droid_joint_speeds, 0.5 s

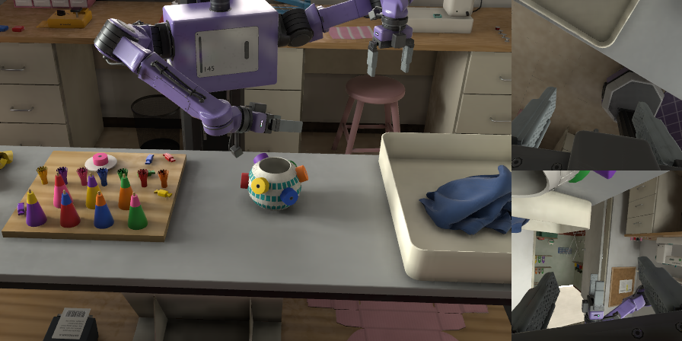R joints 117 24 47 88 45 -57 -112, 513 60 183, -16 94 -30, -94 -24 -25, 94. L joints 148 70 55 101 60 135 157, 442 386 271, 0 0 -100, 0 -100 0, 94. Torso joints 626. Base. Camera 1866 -440 940, -81 25 -53, 29 96 0

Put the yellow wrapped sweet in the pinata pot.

[0.05, -0.27, -0.29, -0.67, -0.34, -1.26, -0.72, 0.00, 0.00, 0.00, 0.00, 0.00, 0.00, 0.00, 0.00, 0.00, 0.000, 0.000, 0.000, 0.000]
